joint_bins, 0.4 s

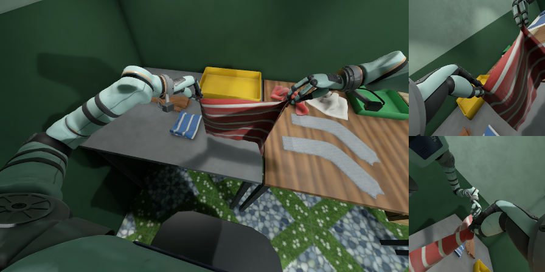R joints 101 63 -109 77 -11 83 47, 502 -136 1088, -13 60 -79, -16 78 61, 0, tips 10 36 104, 17 33 102, 2 42 107. L joints 38 57 -23 124 70 -62 52, 501 145 1049, 26 -38 -89, -82 40 -41, 0, tips 13 -37 105, 18 -46 107, 3 -36 103. Torso joints 265. Base. Head 14 49. Camera 121 20 1383, 56 16 -81, 25 -97 -3

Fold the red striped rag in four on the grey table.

121 130 126 130 136 107 132 0 128 128 128 128 128 128 128 128 128 132 122 129 143 90 102 157 0 128 128 128 128 128 128 128 128 128 128 128 128 128 128 128
